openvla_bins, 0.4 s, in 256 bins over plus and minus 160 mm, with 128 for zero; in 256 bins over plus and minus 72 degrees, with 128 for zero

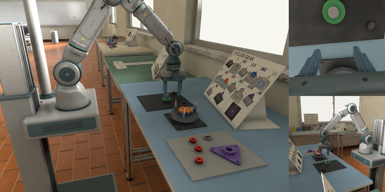R 139 -12 1032, 1 93 36, 97 -10 24, 62. Base. Camera 441, -1 -93 -36

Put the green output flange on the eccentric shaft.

114 114 176 128 156 139 87 128 128 128
